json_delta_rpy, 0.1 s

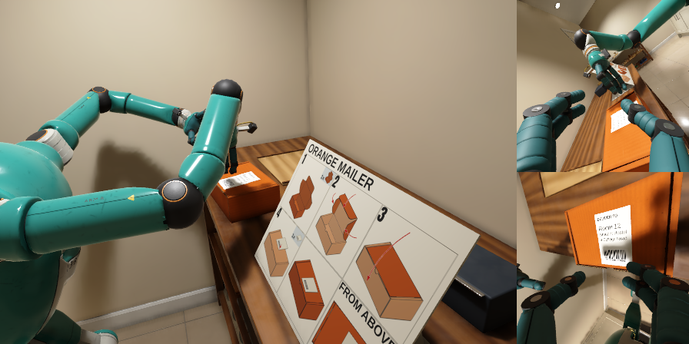R 567 57 1012, -1 53 -85, 0 -85 -53, 55, tips 0 -34 145, 12 41 147, -12 36 146. L 547 209 1067, 21 -98 -1, -67 -14 -73, 50, tips 0 34 146, 12 -33 147, -12 -33 147. Base. Camera 402 -857 1333, 26 89 -37, 95 -31 -8

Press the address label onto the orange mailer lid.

{"right": {"position": {"x": -2.1, "y": -15.6, "z": 12.5}, "rotation": {"roll": -0.1, "pitch": -0.1, "yaw": 0.7}, "grip": 0.40, "middle": {"middle_x": 0.0, "middle_y": -1.5, "middle_z": 0.1}}}
